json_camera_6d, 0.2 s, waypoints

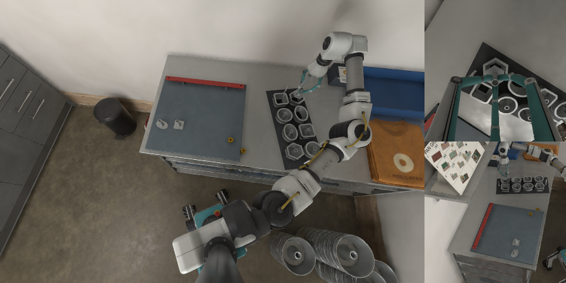R 475 -272 971, 0 36 93, 11 93 -36, 13, tips 0 -13 199, 11 6 200, -11 6 199. Base. Camera 912, -1 -36 -93
{"arm": {"position": [0.475, -0.272, 0.971], "rotation": [0.994, -0.101, 0.038, 0.108, 0.927, -0.358], "gripper": 0.013, "thumb": [0.000, -0.013, 0.199], "index": [0.011, 0.006, 0.200], "middle": [-0.011, 0.006, 0.199]}, "base": [0.000, 0.000, 0.000]}

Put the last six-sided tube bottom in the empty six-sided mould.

{"arm": {"position": [0.480, -0.268, 0.983], "rotation": [0.995, -0.098, 0.030, 0.102, 0.930, -0.354], "gripper": 0.000, "thumb": [0.000, 0.000, 0.194], "index": [-0.008, -0.006, 0.191], "middle": [0.007, -0.004, 0.191]}, "base": [0.000, 0.000, 0.000]}
